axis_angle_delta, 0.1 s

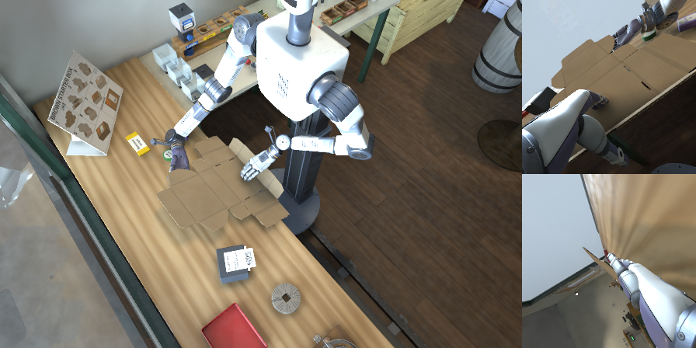R 492 -165 932, 4 74 67, 53 55 -65, 29, tips 57 103 75, 26 140 101, 5 154 102, -17 142 101, -40 121 88. L 218 -20 809, 18 -14 -97, -97 11 -20, 96, tips 15 13 123, 21 -106 124, 4 -106 125, -12 -107 121, -28 -105 102. Base. Camera 759 661 2244, -33 -39 -86, -77 63 2

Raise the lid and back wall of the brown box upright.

right position: 0.1 0.0 -0.1; gripper: 2.8; thumb: -0.3 0.1 0.0; index: 0.0 0.3 -0.4; middle: 0.0 -0.1 0.0; ring: -0.1 0.3 -0.4; little: 0.0 0.2 -0.3
left position: 0.2 0.0 -0.5; rotation: 0.12 0.99 0.01 5.3; thumb: 0.0 -0.1 0.0; index: 0.0 0.0 0.0; middle: 0.0 0.1 0.1; ring: 0.0 0.0 0.0; little: 0.0 0.0 0.0
base: 0.0 0.0 0.0
